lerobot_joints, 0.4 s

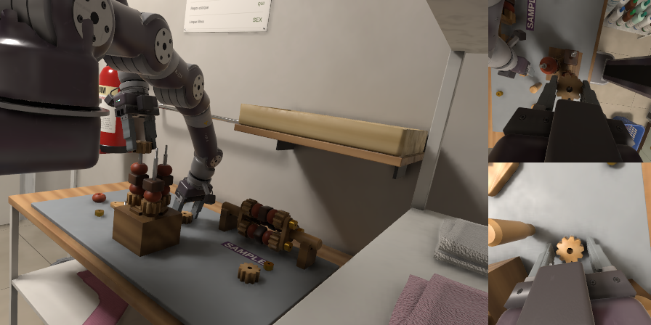R joints -22 90 6 41 30 37 -86, 556 79 32, 3 34 -94, 99 -10 0, 64. L joints -10 6 45 103 44 29 -120, 366 58 260, 0 -34 -94, -100 0 0, 46. Torso joints 867. Base. Camera -109 -621 405, 78 59 -19, 62 -77 14
{"right_j1.pos": -21.5, "right_j2.pos": 90.2, "right_j3.pos": 6.3, "right_j4.pos": 40.6, "right_j5.pos": 30.0, "right_j6.pos": 37.3, "right_j7.pos": -85.8, "right_grip.pos": 69, "left_j1.pos": -10.2, "left_j2.pos": 6.1, "left_j3.pos": 45.2, "left_j4.pos": 103.4, "left_j5.pos": 44.2, "left_j6.pos": 28.9, "left_j7.pos": -119.8, "left_grip.pos": 49, "t1.pos": 867.5, "forward.pos": 0.0, "left.pos": 0.0, "turn_left.pos": 0.0}

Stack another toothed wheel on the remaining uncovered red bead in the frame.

{"right_j1.pos": -21.5, "right_j2.pos": 90.1, "right_j3.pos": 6.4, "right_j4.pos": 40.6, "right_j5.pos": 30.0, "right_j6.pos": 37.2, "right_j7.pos": -85.9, "right_grip.pos": 69, "left_j1.pos": -10.4, "left_j2.pos": 6.3, "left_j3.pos": 45.9, "left_j4.pos": 103.1, "left_j5.pos": 45.0, "left_j6.pos": 28.4, "left_j7.pos": -120.6, "left_grip.pos": 45, "t1.pos": 867.5, "forward.pos": -0.1, "left.pos": 0.0, "turn_left.pos": 0.0}
